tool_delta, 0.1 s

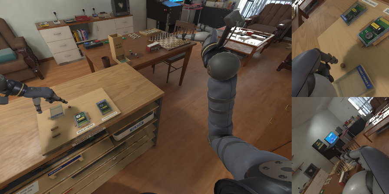R 169 140 499, -59 1 81, 80 -10 59, 96, tips 15 -12 123, 21 106 124, 4 106 125, -13 107 122, -28 104 102. L -481 471 410, 0 100 0, -83 0 -56, 72, tips 15 12 123, 15 -106 123, 6 -44 74, -10 -40 66, -22 -39 59. Base. Camera 529, 0 70 71, 100 0 0

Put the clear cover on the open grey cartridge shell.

R500500500 L500500503500500500497t500495501i500504501m500500500r500500499l500500499
